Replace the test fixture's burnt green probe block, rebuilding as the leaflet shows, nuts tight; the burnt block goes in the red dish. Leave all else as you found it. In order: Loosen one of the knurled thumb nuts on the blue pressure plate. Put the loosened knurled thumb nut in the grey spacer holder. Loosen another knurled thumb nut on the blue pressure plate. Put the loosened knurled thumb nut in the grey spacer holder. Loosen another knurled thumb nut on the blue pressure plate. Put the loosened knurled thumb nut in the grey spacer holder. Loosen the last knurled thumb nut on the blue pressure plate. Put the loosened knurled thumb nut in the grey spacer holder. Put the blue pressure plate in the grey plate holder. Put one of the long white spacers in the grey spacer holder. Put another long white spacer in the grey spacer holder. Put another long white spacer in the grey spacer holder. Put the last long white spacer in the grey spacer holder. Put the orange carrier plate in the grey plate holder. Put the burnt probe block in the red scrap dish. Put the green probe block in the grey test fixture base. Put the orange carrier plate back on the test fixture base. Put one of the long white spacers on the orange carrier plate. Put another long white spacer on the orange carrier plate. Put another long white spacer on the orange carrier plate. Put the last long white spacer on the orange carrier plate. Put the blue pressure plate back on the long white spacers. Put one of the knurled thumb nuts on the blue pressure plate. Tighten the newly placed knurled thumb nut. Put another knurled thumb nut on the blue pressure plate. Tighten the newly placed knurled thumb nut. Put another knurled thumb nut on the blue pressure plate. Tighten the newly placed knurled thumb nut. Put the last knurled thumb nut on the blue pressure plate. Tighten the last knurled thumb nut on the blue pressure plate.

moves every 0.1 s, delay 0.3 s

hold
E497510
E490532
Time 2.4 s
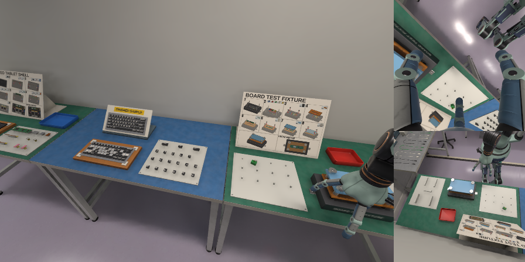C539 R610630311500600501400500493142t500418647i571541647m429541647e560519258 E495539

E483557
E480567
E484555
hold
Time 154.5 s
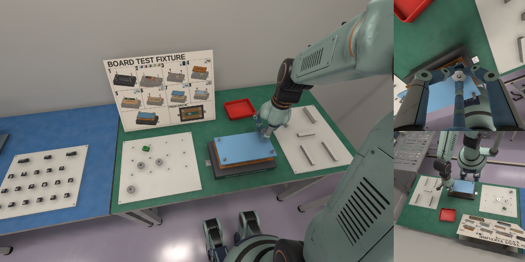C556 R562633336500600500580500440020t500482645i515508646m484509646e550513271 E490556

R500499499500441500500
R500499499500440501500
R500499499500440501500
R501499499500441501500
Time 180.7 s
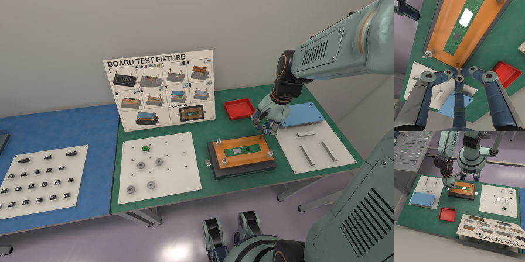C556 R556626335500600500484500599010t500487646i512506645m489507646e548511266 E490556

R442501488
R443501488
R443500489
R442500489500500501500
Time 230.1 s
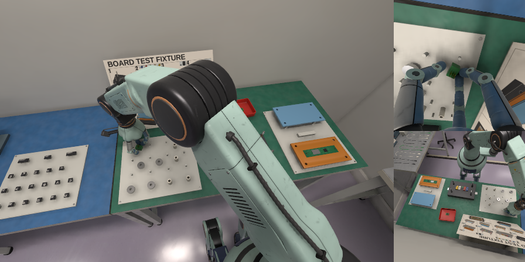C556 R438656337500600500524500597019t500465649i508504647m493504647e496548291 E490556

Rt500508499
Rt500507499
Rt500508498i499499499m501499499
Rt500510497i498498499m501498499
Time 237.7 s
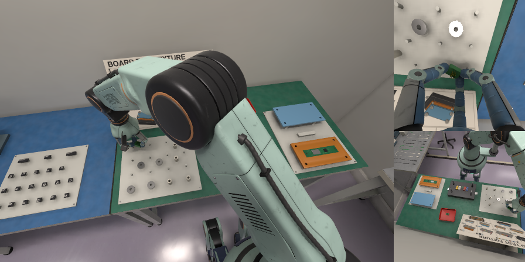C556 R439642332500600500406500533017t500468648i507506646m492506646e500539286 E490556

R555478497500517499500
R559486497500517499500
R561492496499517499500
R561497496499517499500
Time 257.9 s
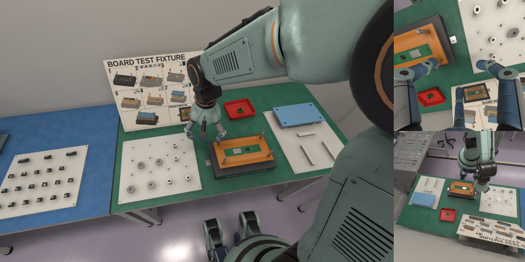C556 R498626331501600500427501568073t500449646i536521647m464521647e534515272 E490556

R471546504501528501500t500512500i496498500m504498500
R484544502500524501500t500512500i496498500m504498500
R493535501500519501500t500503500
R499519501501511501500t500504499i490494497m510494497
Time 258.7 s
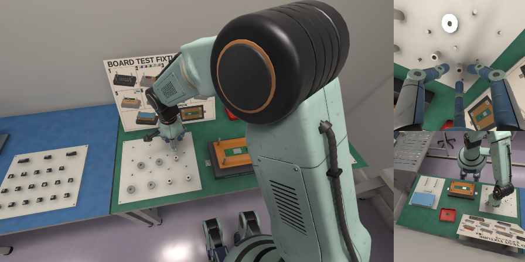C556 R475649335501600499484501599036t500470646i521512646m479512646e518529286 E490556

hold
hold
hold
R500508500
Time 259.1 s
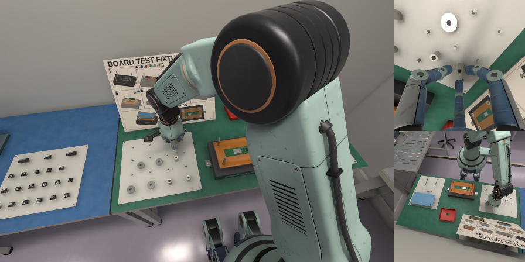C556 R475650335500600500484500599032t500475646i520512646m480512646e518529286 E490556

R499515500
R499515500
R500512500
R501507500
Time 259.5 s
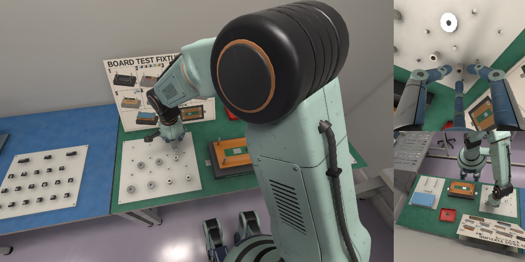C556 R475652335500600500484500599034t500475646i522512646m478512646e517530288 E490556

hold
R500500500
hold
Rt500505500i495498500m505498500
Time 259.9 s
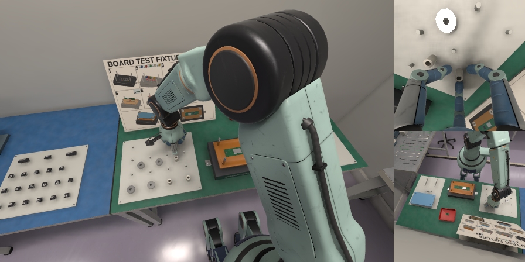C556 R475656335500600500484500599034t500475646i522512646m478512646e516532289 E490556

Rt500511500i490495500m510495500
Ri490494500m510494500
Rt500506500i495497500m505497500
Rt500503498i495497497m505497497
Rt500508496i490494494m510494494
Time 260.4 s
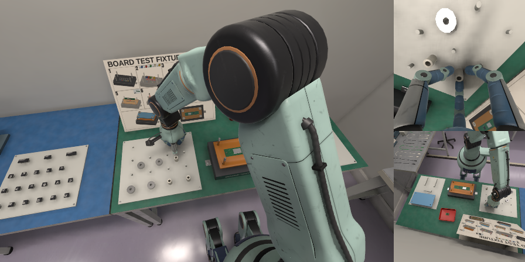C556 R475656335500600500484500599017t500484646i514509647m486509647e516532289 E490556

Rt500512494i484491490m516491490
Ri486492492m514492492
R500499500
R500495500
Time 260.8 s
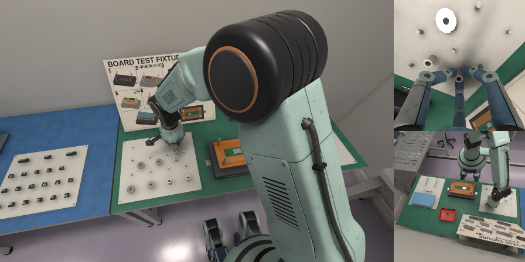C556 R475656335500600500484500599010t500487645i511507645m489507645e516532289 E490556

R500489500
R501476500
R503463498
R511451494
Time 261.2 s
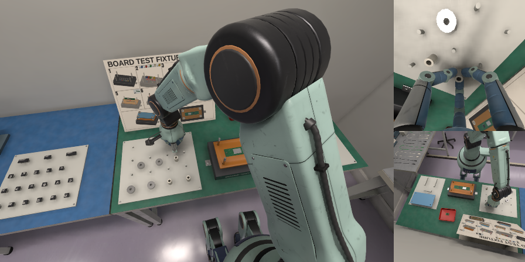C556 R475654335500600500484500599010t500487645i511507645m489507645e516531288 E490556

R520446489
R534452482
R546465476
R553481472
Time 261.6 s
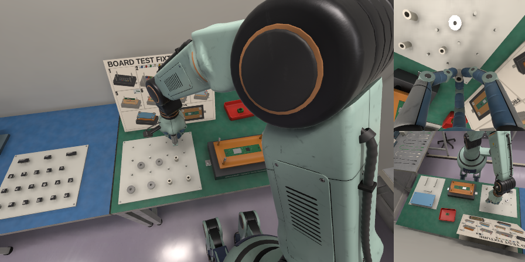C556 R478637333500600500484499599010t500487645i511507645m489507645e522524282 E490556

R557493470
R558499469
R556501469i487492493m512491493
R544508476
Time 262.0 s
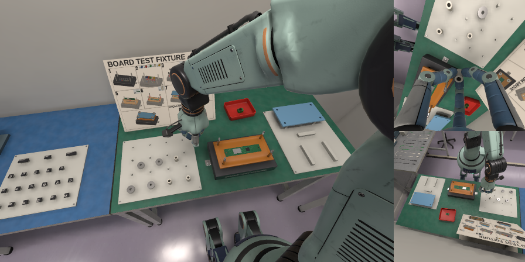C556 R501624320499600501484499599010t500487645i511507645m489507645e540510261 E490556

R531514484
R515511492
R505504497
hold
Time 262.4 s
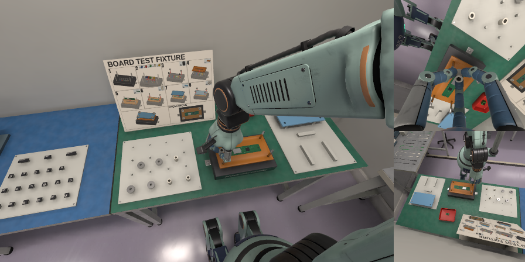C556 R520627310499600500484499599010t500487645i511506645m489506645e547507250 E490556

hold
R500501500
R500502500
R500503500
R500504500
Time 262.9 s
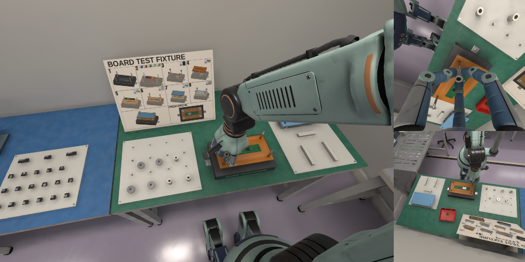C556 R522628309500600500484500599010t500487645i511506645m489506645e547507250 E490556

R500505500
R500504500
R500502500i488491492
hold
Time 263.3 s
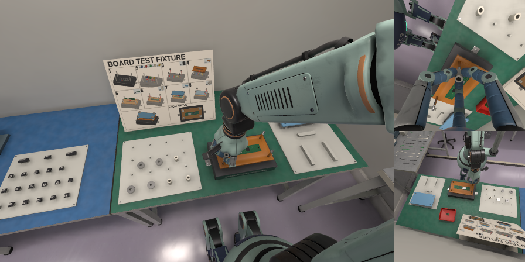C556 R522630309500600500484500599010t500487645i511506645m489506645e547507251 E490556

hold
R500506500
R500511500
R500513500
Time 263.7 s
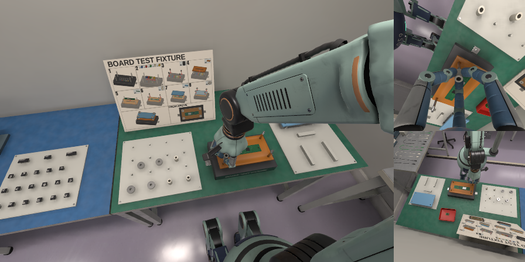C556 R522630309500600500484500599010t500486645i511506645m489506645e547507252 E490556

R500512500
R500510500
R500510500
R500510500
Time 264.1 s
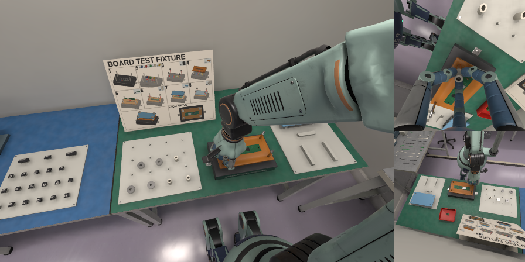C556 R522636309500600500484500599010t500486645i511506645m489506645e545508256 E490556

R500508500
R500507499
R500507500
R500504500
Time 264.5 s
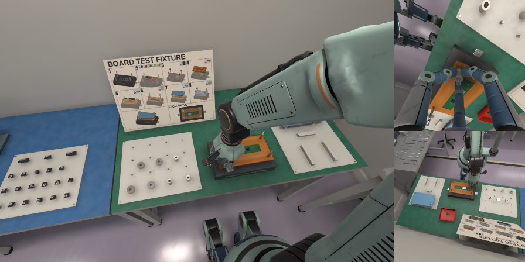C556 R522640309500600500484500599010t500486645i511506645m489506645e544509259 E490556

hold
hold
hold
R500500500500499500500t500506498i494496497m506495497
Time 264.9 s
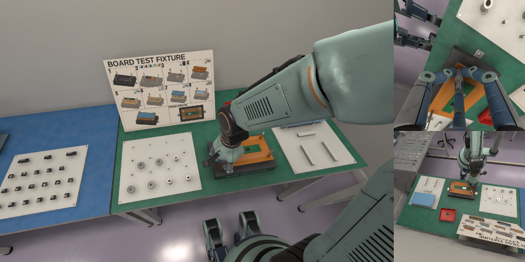C556 R522641309500600500484500599010t500486645i511506645m489506645e543510261 E490556

R500500500500498500500t500499500i499500500m501500500
R500499500500498500500t500498500i502501500m498501500
R500498500500498500500t500496500i503502500m497502500
R500493500t500491500i509505500m492505500
R500488500t500491500i509505500m492505500
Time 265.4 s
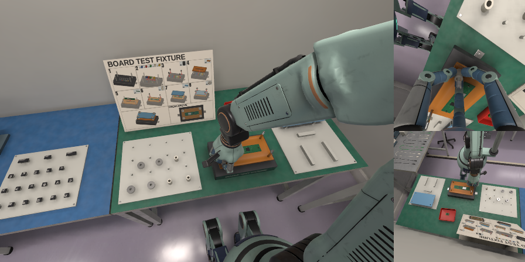C556 R522641309500600500482500598012t500485646i512507646m488507646e543510260 E490556

R500484500i507504501
R500482500t500498501m497502501
R500479501
R497479500
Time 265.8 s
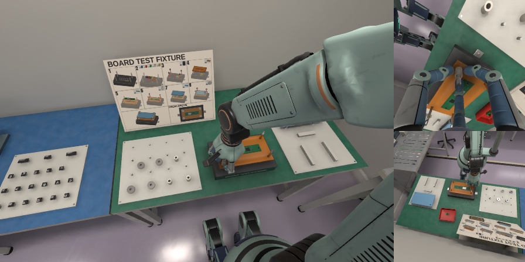C556 R522638309500600500481500598027t500477646i518510646m482510646e544509258 E490556

R485481496
R470485492
R456491489
R448498487
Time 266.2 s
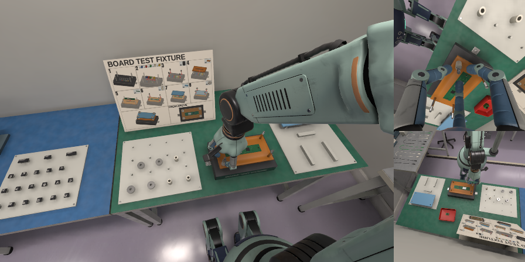C556 R521629309500600500481500598033t500475647i521512647m479512647e547507250 E490556

R444504486499501501500
R444508486
R447516486500501501500
R452524487500501501500
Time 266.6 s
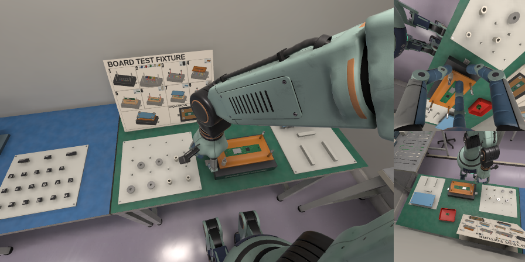C556 R501625304501600500481500598033t500475647i521512647m479512647e544508255 E490556

R461535490
R471543493500501501500
R483541496
R493532498
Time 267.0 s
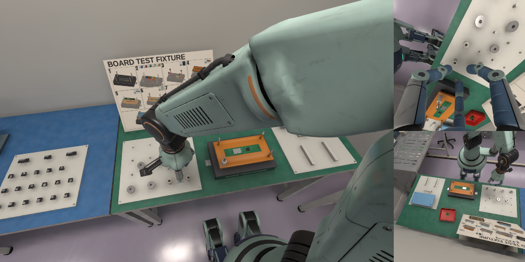C556 R481632299501600500483500598033t500475647i521512647m479512647e534511262 E490556

R498519499
R500506499
hold
hold
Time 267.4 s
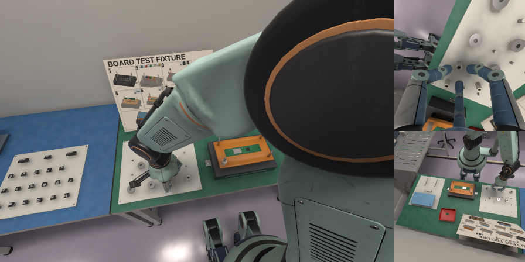C556 R472649297501600500484500599033t500475647i521512647m479512647e519519271 E490556

R500508500
R500515500
R500515500
R501512500
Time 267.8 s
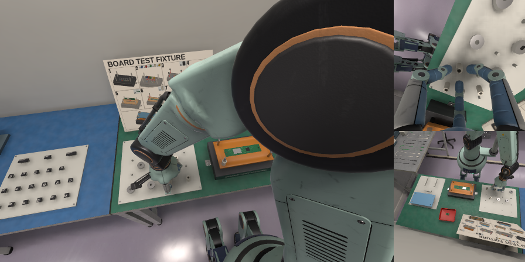C556 R472650297500600500483500599033t500475647i521512647m479512647e519519271 E490556

R501507500
hold
hold
hold
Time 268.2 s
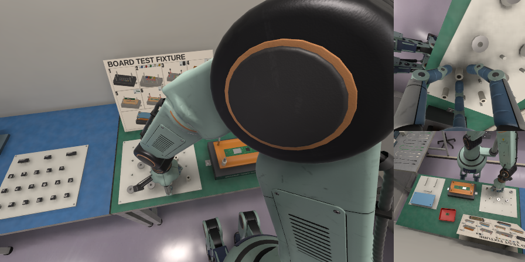C556 R472656297500600500483500599033t500475647i521512647m479512647e516521273 E490556

Rt500512500i490494500m511494500
Rt500513500
Rt500511500i489494500m510494500
Rt500505498i494497497m506496497
Rt500508496i489494494m511494494
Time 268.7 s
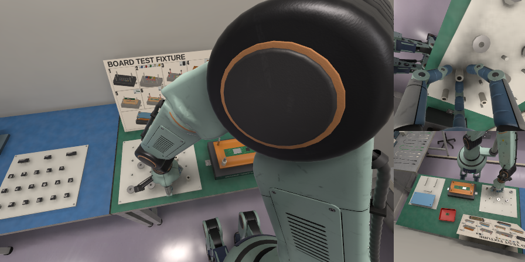C556 R473656297500600500483500599023t500481647i518510647m483510647e516522274 E490556

Rt500512493i484491490m516491489
R500497500m516491490
R500493500t500512494
R500484500t500511494
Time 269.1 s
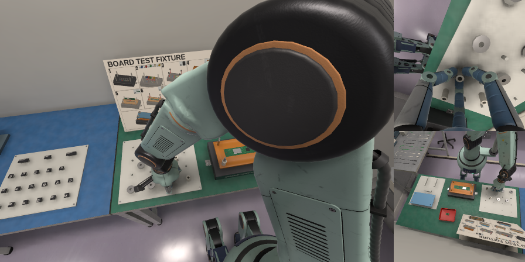C556 R472656297500600500483500599011t500487647i512507646m488507647e516522274 E490556

R501474501i484492491
R505464504
R511455508
R520454514
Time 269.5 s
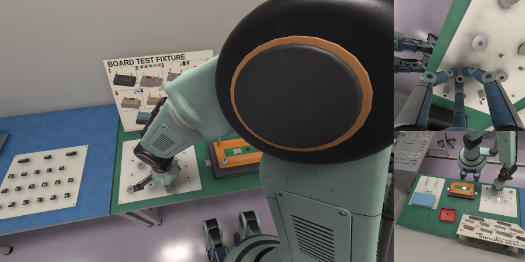C556 R473651297500600500484500599010t500488646i512506646m489506646e520518271 E490556

R529459521
R536470526
R542480530
R546488533499501499500
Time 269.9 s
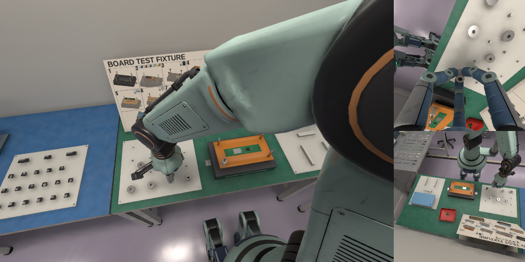C556 R479632301500600500483499599009t500488646i512507646m489506646e534512262 E490556

R546495533
R546500533
R546502533
R540506528501500499500
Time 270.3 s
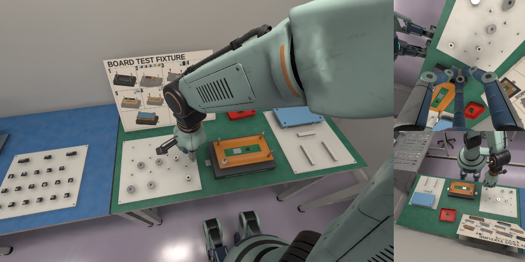C556 R498624314499600499484501599009t500488646i512507646m489506646e541510260 E490556

R528512520
R517513512i485491490m516492490
R506507505
hold
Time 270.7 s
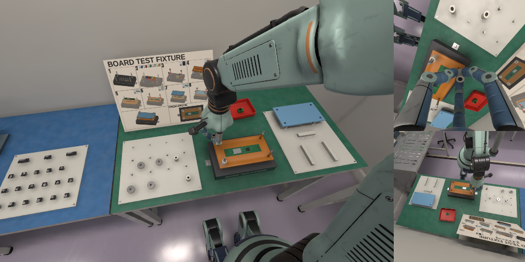C556 R514625326499600499484501599009t500488646i512507646m489506646e542510262 E490556

R500500500
hold
hold
R501501499
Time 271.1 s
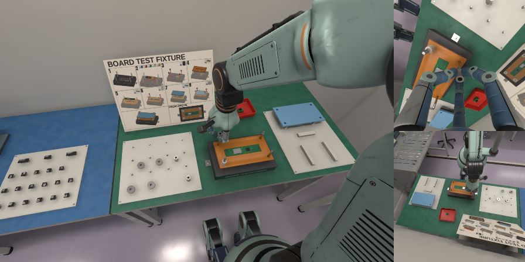C556 R519628329500600500484500599009t500488646i512506646m489506646e542511265 E490556

R501502498
R501504499
R500505500
R500505500
R500503500
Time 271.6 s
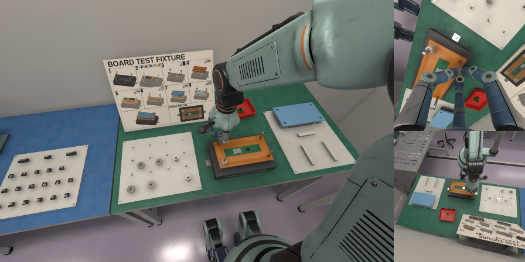C556 R519629328500600500484500599009t500488646i512506646m489506646e542511265 E490556

hold
hold
R500506500
R500511500
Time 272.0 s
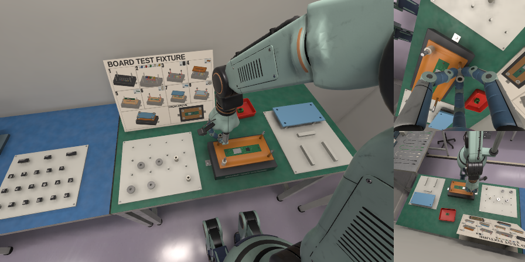C556 R519630328500600500484500599009t500488646i512506646m489506646e542512266 E490556

R500513500
R500512500
R500511500
R500510499
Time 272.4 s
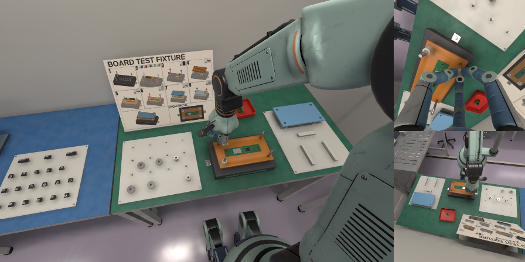C556 R519634328500600500484500599009t500488646i512506646m489506646e541513268 E490556

R500509500
R500508500
R500508500
R500507500
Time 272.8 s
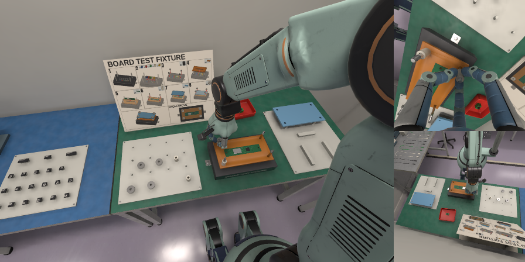C556 R519638328500600500484500599009t500488646i512506646m489506646e540514271 E490556

hold
hold
hold
R500500500500499500500t500509496i488494494m512494494
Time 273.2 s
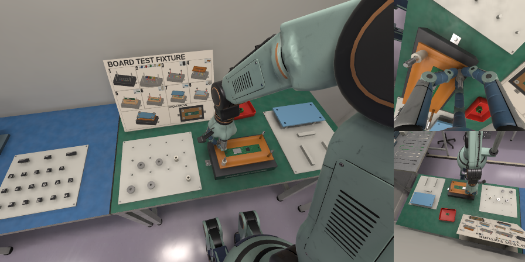C556 R519641328500600500484500599009t500488646i512506646m489506646e539515273 E490556

R500500500500498500500t500503499i496498498m504498498
R500499500500497500500t500499500i501500500m499500500
R500497500t500497500i503501500m497502500
R500493500500499500500t500495500i504502500m496502500
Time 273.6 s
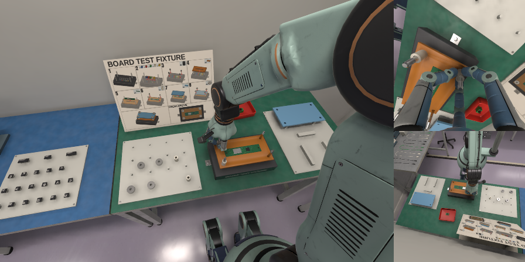C556 R519641328500600500483500599010t500488646i512506646m489506646e539515273 E490556

R500489500t500488500i509506500m491506500
R500485500t500490500i507505500m492505500
R500482500
R500479500m498501500
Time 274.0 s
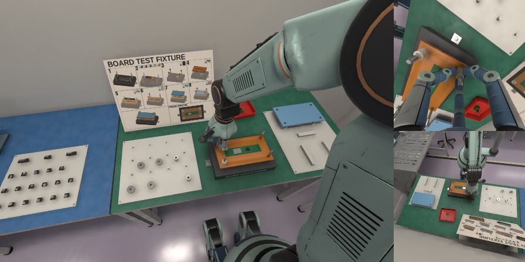C556 R519638328500600500481500598021t500481646i517509646m484509646e540514271 E490556

R498478498
R487481487
R474485475
R464492464500501500500
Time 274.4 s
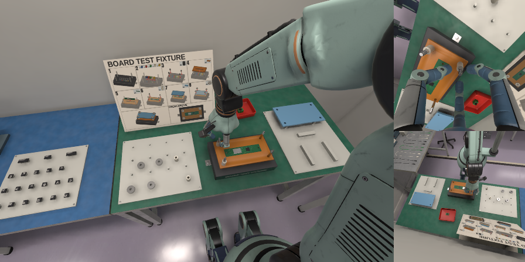C556 R519630328500600500481500598034t500475646i522512646m479513646e542511265 E490556

R458498458
R458507458
R461518461499501501500
R471536471499502501500
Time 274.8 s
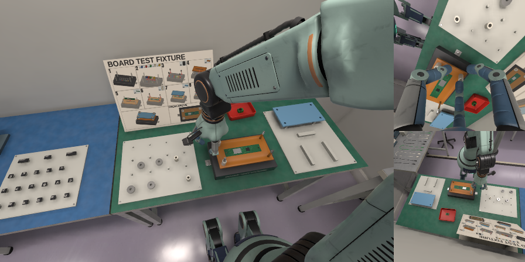C556 R504625314501600501482499598034t500475646i522512646m479513646e543509258 E490556

R480549481
R490547490
R497537495
R500521498500501501500
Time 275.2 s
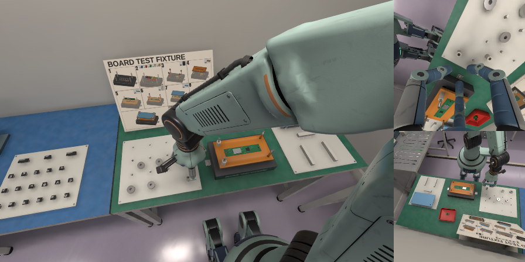C556 R491639301501600500483500599034t500475646i522512646m479512646e534512264 E490556

hold
R500501500
hold
R500501500
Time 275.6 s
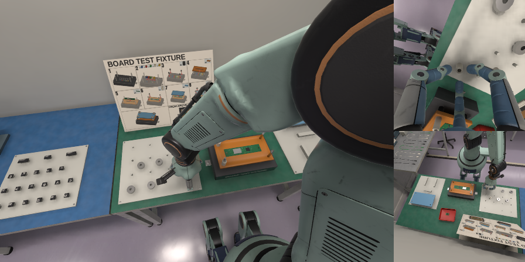C556 R490650300500600500484500599034t500475646i522512646m479512646e529515269 E490556

R500508500
R500515500
R500515501
R500511500
R500507499
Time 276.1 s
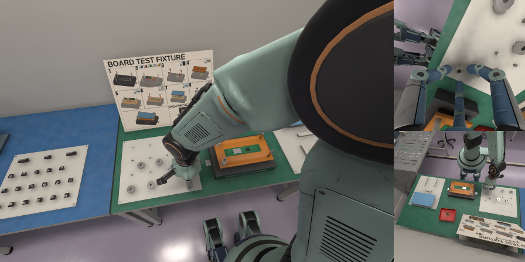C556 R490651300500600500484500599034t500475646i522512646m479512646e528516270 E490556

hold
hold
hold
Rt500511500i490495500m510494500
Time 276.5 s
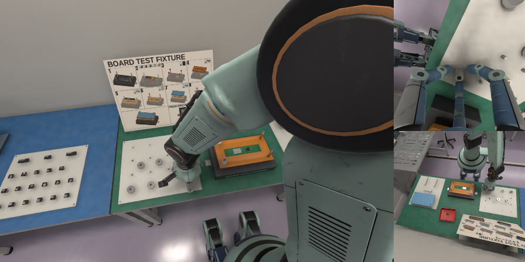C556 R490656300500600500484500599034t500475646i522512646m479512646e525518274 E490556

hold
Rt500512500i490494500m510494500
Rt500502499i497498498m503498498
Rt500506497i492495496m508495496
Rt500510494i487493492m514492491
